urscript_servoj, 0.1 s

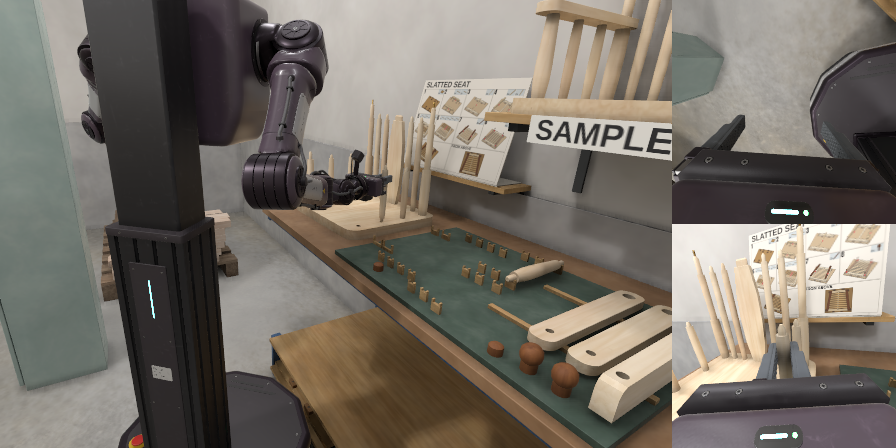R joints -47 3 3 124 30 11 10, 386 -384 936, 88 -48 3, -48 -88 0, 17. L joints 44 43 -124 93 -34 -44 119, 188 270 574, -1 23 -97, -29 -93 -22, 110. Torso joints 741. Base. Camera -720 -475 1162, 93 20 -32, 22 -98 3
servoj([-0.8228, 0.0574, 0.0492, 2.1724, 0.5204, 0.1898, 0.1778]) # right
rq_move(215) # right
servoj([0.7713, 0.7447, -2.1582, 1.6199, -0.5908, -0.7681, 2.0749]) # left
rq_move(0) # left
set_torso([0.741])
set_base([0.000, 0.000, 0.0000])

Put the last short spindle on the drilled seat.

servoj([-0.8165, 0.0553, 0.0485, 2.1538, 0.5202, 0.2020, 0.1827]) # right
rq_move(255) # right
